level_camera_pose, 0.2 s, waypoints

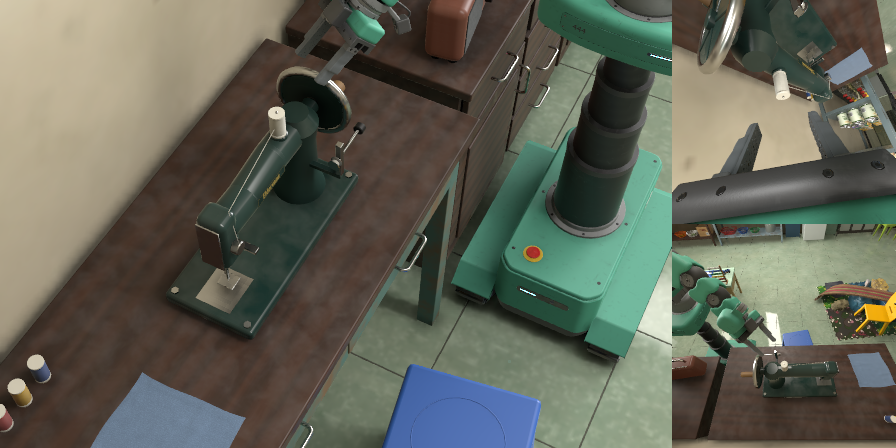R -51 1197 1183, -64 70 -33, 46 0 -89, 60. Camera 1555, -1 81 58, 100 1 0
R487799546436570467546500411060

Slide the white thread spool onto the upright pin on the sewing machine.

done
